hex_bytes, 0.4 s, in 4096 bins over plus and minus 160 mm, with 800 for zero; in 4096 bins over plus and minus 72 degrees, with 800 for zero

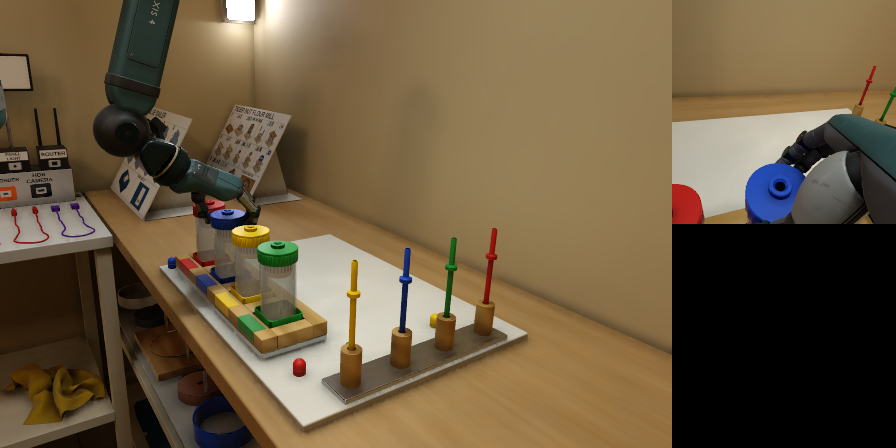R -182 263 870, 4 83 55, 100 -1 -6, 52, tips 14 13 124, 22 79 125, 4 80 125. Base. Camera 418, 1 30 96, 100 -2 0

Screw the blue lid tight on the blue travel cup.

8007F97FA7EE8378259DB8138077FD800800800800800800800800800
